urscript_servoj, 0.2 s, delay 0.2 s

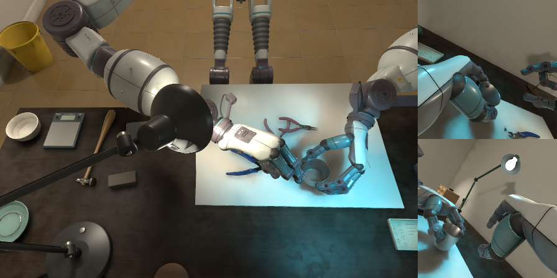R joints 114 42 -88 101 28 -6 54, 850 59 136, 40 58 -71, 44 56 70, 29, tips 21 24 153, 22 93 155, 9 54 93. L joints 107 62 -89 113 17 -25 137, 817 155 68, 31 -81 -49, -93 -36 0, 54, tips 22 -20 153, 30 -94 154, 6 -95 153. Torso joints 276. Camera 1100 -86 741, -50 -5 -87, -3 100 -5
servoj([1.9884, 0.7330, -1.5357, 1.7578, 0.4921, -0.1118, 0.9387]) # right
rq_move(192) # right
set_thumb([0.021, 0.024, 0.153]) # right
set_index([0.022, 0.093, 0.155]) # right
set_middle([0.009, 0.054, 0.093]) # right
servoj([1.8727, 1.0897, -1.5509, 1.9650, 0.2888, -0.4377, 2.3947]) # left
rq_move(139) # left
set_thumb([0.022, -0.020, 0.153]) # left
set_index([0.030, -0.094, 0.154]) # left
set_middle([0.006, -0.095, 0.153]) # left
set_torso([0.276])

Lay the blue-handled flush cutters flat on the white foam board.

servoj([1.9464, 0.7255, -1.4655, 1.8373, 0.5535, -0.3990, 1.0488]) # right
rq_move(193) # right
servoj([1.8314, 1.0929, -1.5130, 1.9630, 0.2485, -0.4270, 2.4387]) # left
rq_move(171) # left
set_thumb([0.022, -0.029, 0.152]) # left
set_index([0.030, -0.086, 0.153]) # left
set_middle([0.006, -0.093, 0.153]) # left
